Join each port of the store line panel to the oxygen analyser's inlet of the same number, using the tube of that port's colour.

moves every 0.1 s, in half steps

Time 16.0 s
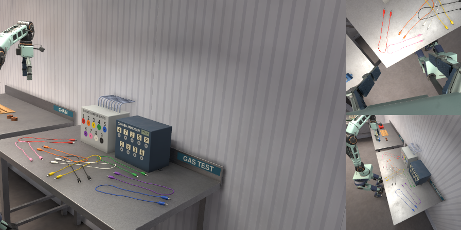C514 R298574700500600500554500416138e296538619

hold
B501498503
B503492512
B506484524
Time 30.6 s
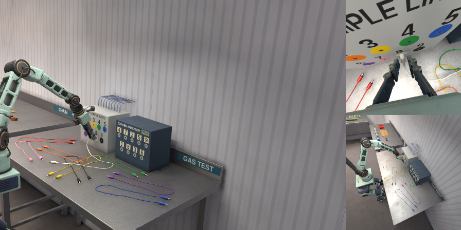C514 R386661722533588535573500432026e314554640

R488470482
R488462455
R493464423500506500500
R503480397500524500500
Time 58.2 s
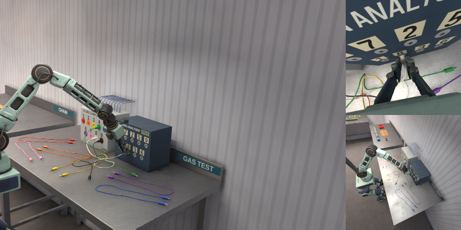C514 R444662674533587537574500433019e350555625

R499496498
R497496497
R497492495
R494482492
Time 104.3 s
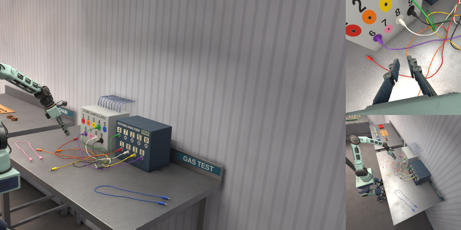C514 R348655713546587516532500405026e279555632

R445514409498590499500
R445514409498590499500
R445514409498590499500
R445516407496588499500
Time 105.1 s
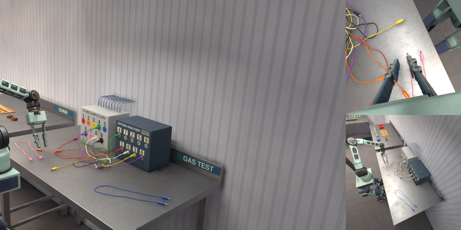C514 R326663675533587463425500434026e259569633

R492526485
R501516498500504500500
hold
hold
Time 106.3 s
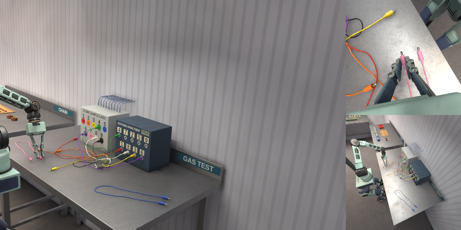C514 R326677673531586460422499437013e257576639

hold
hold
R500498500
R502480501
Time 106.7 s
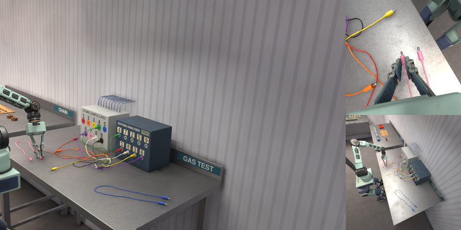C514 R326677673531586460422499437012e257576639

R505460506500496500500
R521446527500482500500
R542444550500464500500
R555454562500442500500
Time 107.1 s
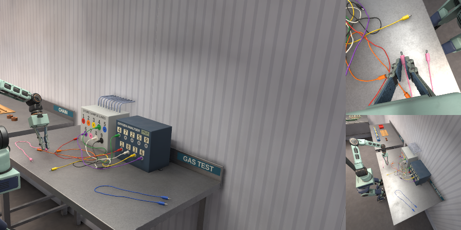C514 R332665681538587467436499423012e261571637

R560468567502422501500
R559474569502412499500
R559476569502412499500
R559476569502410501500
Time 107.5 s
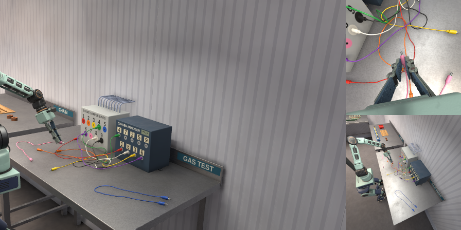C514 R345660696549587497495499400012e268561632

R561476570502410501500
R561478570502410501500
R561478572502412501500
R562478574502422501500e609468498
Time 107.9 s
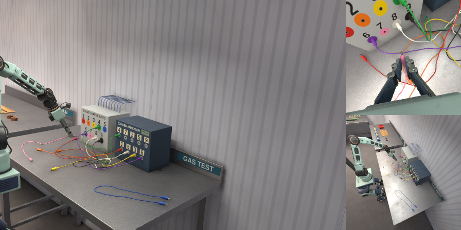C514 R358655711541587527557500418012e289549628

R565480577502432501500e600488514
R556506566502456499500e581506529
R543532548502482499500e553520540
R526544532e528526539
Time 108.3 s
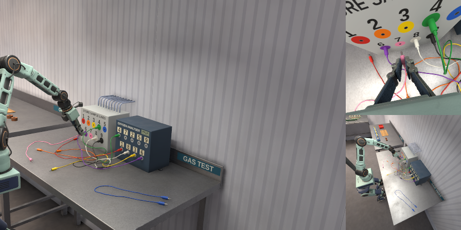C514 R369658724532587537576499435012e306550634

R517544521e517524534
R508528509e511514520
R501508502e505502506
hold
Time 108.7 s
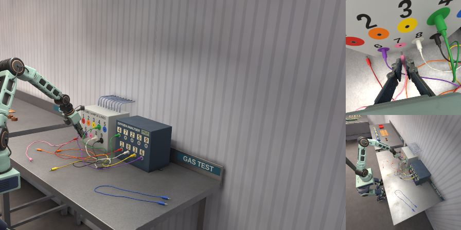C514 R370662726533587538576500435012e308553639

hold
R507498504499500502500
R514496510
R515498513
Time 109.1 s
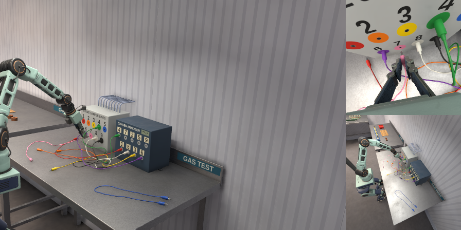C514 R372662727532587537576500435012e310553639

R513498514
R511500513
R514500517
R522500525
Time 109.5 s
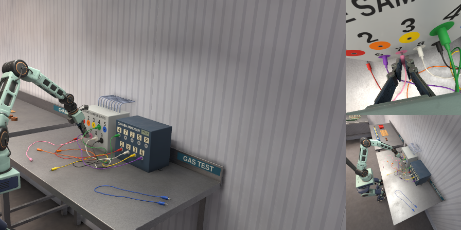C514 R375662731531587537576500435012e311555642

R529500531502500501500
R532500534
R535498539
hold
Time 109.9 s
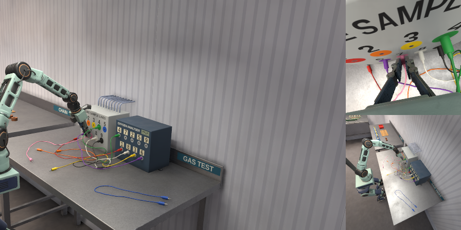C514 R377662733529590534576500435012e315558645

R525500528
R515500515
R503500503
R499500498
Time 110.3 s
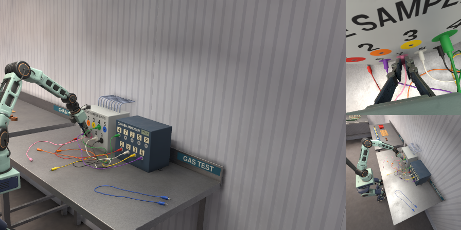C514 R376662733531588537576500435012e314557644

R497498495
R497498495
hold
hold
R497498497500500500514
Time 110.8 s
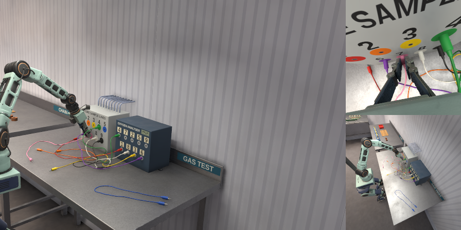C514 R376662733531587538576501435012e313556643

hold
hold
R499498498
R499496498
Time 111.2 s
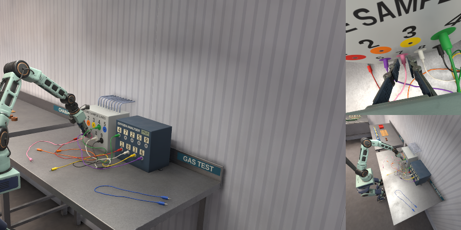C514 R376662732531587538576501435026e313556642

R497492495
R492482491
R486472492e482488484
R473466501
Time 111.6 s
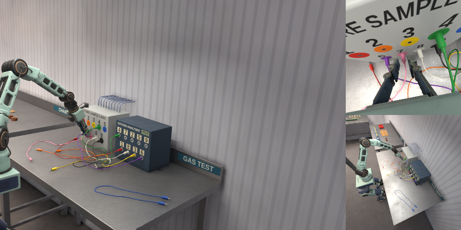C514 R374658730531587538576501435026e311554640

R459466519498498499500
R439476551497492497500
R424494582494484492500
R419514595495476490500
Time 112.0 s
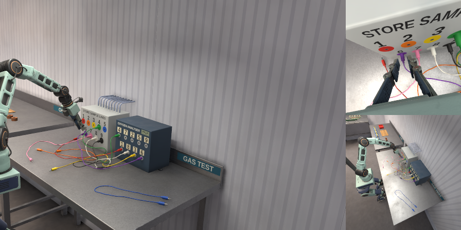C514 R362653741531587538580497440026e304556643

R421530594495474490500
R437546575496478491500
R450560558496480493500
R472552533499488496500
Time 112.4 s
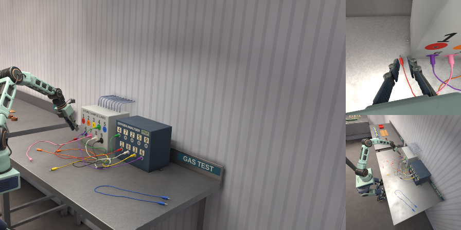C514 R347662757531587539589489455026e299568654

R493536510
R500516500502498501500
hold
hold
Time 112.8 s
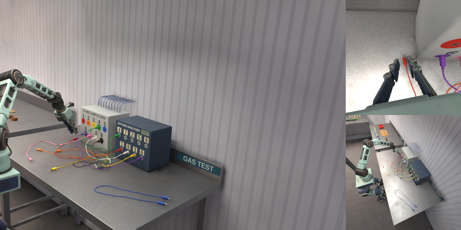C514 R346667759530586540590488457026e299570655

hold
R504524499501500498492
R507546498501502496500
R505552497
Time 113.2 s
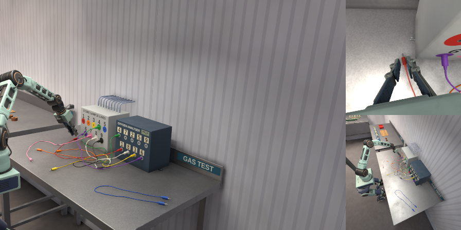C514 R347672759532586540589487457018e298572657

R504540499
R504524499
hold
R501504498
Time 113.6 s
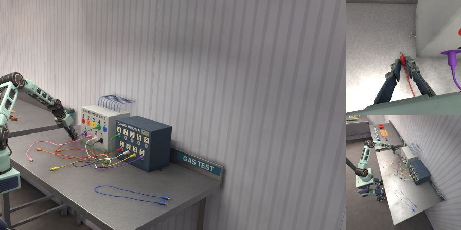C514 R347677758532585541589487456018e298574659

R500504500500500500482
hold
hold
hold
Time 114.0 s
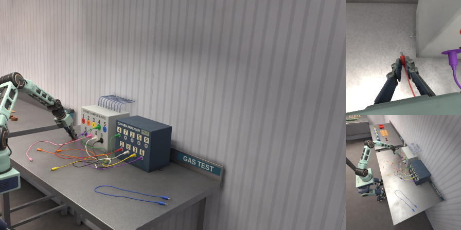C514 R347678759532585541589488456013e298574659

hold
hold
hold
hold
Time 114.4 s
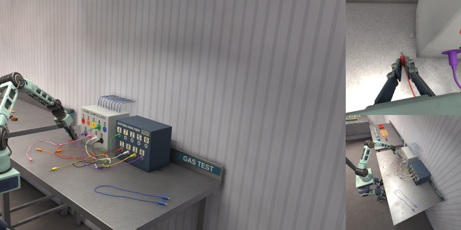C514 R347678759532585541589488456012e298574659

R501482498
R502458492499502502500
R503426474501508504500
R506408452502518507500e485442450
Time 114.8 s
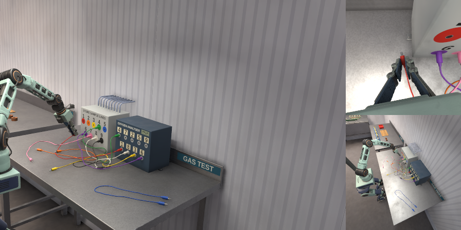C514 R348666755532586540587490453012e298569655

R504400435505526510500e479434436
R507406425505528512500e485436429
R515414427503526511500
R518424438502520509500
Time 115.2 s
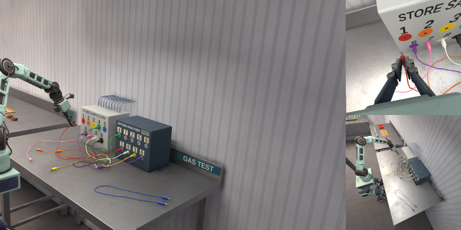C514 R350646739532587538577499437012e296555640

R518450468501512504500
R516476494
R517494513
R516500515
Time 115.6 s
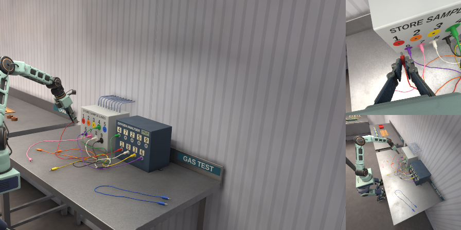C514 R354642738532587537575500434012e297552636

R509500511
hold
hold
hold
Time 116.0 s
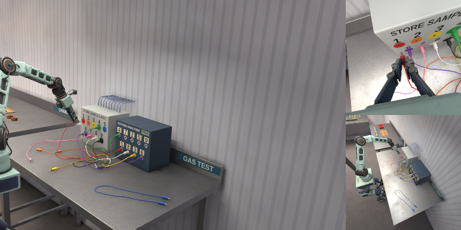C514 R355642739532587537575500434012e298553638

R506500508502500499500
R510500515
R513500518501498498500
R514500517
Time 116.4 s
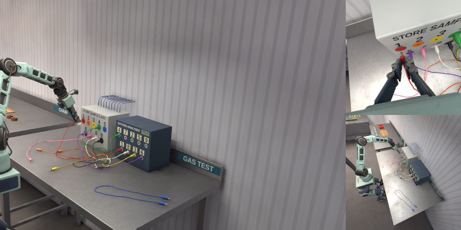C514 R357642742533587538576500434012e299554639

R515500515
R515500515
R521500523
R528498533
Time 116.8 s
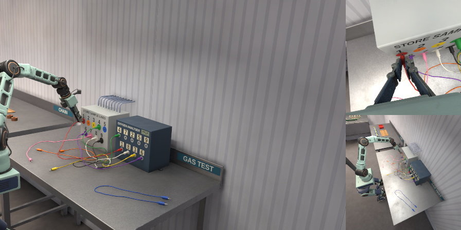C514 R360642746532587537576499434012e301557643

R530498534
R531498536
R529498531
R525498528
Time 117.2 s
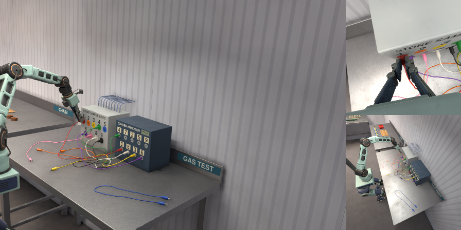C514 R361642747531589534576499435012e304560647

R514496517
R503496505
R498496499
R497496497
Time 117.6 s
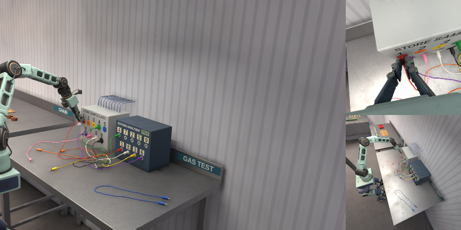C514 R360642746533587537576499434012e302558644

hold
R499496498
hold
R497496497
R497496497502502501514
hold
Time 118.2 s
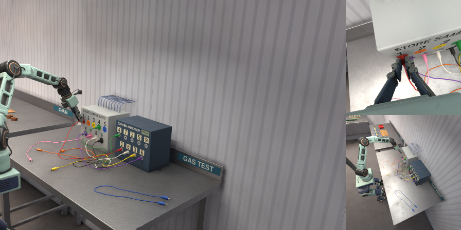C514 R360642746533586538575500434014e301557643

R498496499500500500500
R500500500
R499500498
R497496495
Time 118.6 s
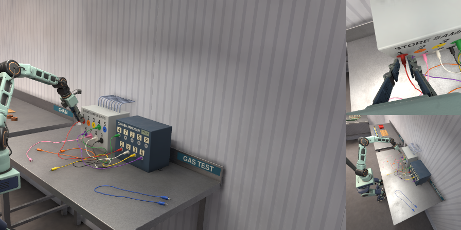C514 R360641746533586538575500434026e301557643

R497492495
R494482492
R492472483
R504466456500498500500
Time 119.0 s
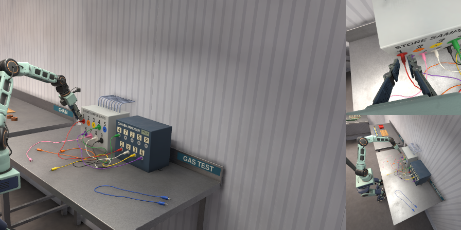C514 R359637744533586538575500434026e301554640

R522464429500494500500
R547474409500482500500
R562490401498466501500e555452416
R564502406496450501500
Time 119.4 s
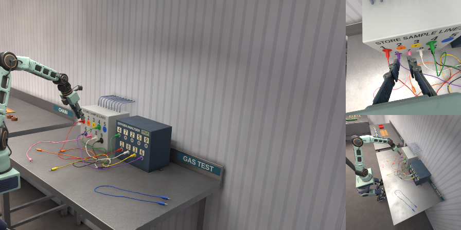C514 R368632725527587542584500446026e308544623

R560506415496442501500
R554506422496438501500
R553508424496434499500
R556512422498432499500
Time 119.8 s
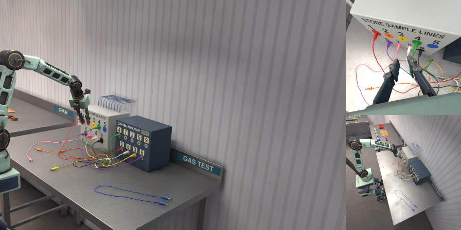C514 R380634708506588548599499489026e322540613

R560518415496428499500
R563522412496426499500
R563524412496424499500
R561524411497424497500e579538529
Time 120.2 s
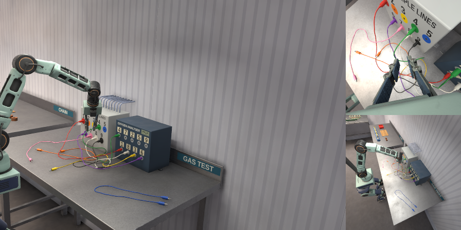C514 R393638689481589542591500542026e337545616

R559524409497424497500
R559524409497424497500
R561526409497424497500
R556534414497426497500
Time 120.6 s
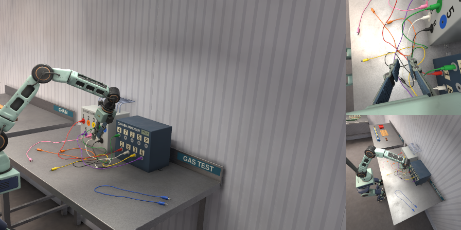C514 R407643669463590524553499585026e355555620

R553546417497428497500
R548564428499436498500
R533586451501452498500
R519590470501468498500e528540518
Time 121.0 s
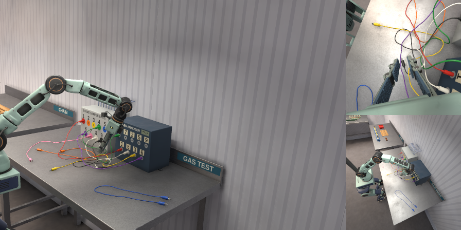C514 R417657654457590504509500600026e369567622

R510570488499484496500
R502540499
R500516500
R500504500500500500500
